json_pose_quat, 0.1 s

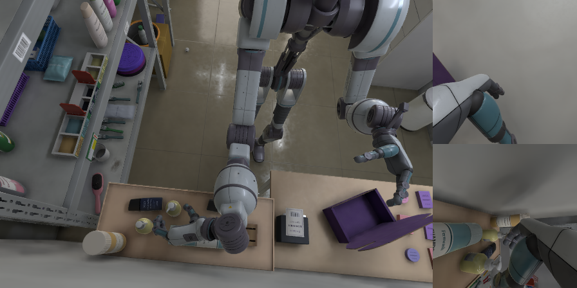R 680 -445 152, -59 -41 -70, 55 -84 3, 73, tips 21 11 153, 30 105 155, 6 105 155. L 571 137 379, 61 -78 15, -79 -62 4, 119, tips 21 13 152, 30 -130 154, 6 -130 154. Base. Camera 760 -349 1045, -37 4 -93, -5 100 6
{"right": {"position": [0.680, -0.445, 0.152], "rotation": [0.125, 0.886, 0.256, -0.367], "gripper": 0.073, "thumb": [0.021, 0.011, 0.153], "index": [0.030, 0.105, 0.155], "middle": [0.006, 0.105, 0.155]}, "left": {"position": [0.571, 0.137, 0.379], "rotation": [0.344, 0.594, -0.273, 0.675], "gripper": 0.119, "thumb": [0.021, 0.013, 0.152], "index": [0.030, -0.130, 0.154], "middle": [0.006, -0.130, 0.154]}, "base": [0.000, 0.000, 0.000]}

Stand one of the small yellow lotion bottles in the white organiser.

{"right": {"position": [0.691, -0.437, 0.114], "rotation": [0.108, 0.888, 0.256, -0.366], "gripper": 0.074, "index": [0.030, 0.104, 0.155]}, "left": {"position": [0.570, 0.137, 0.379], "rotation": [0.344, 0.593, -0.274, 0.675]}}
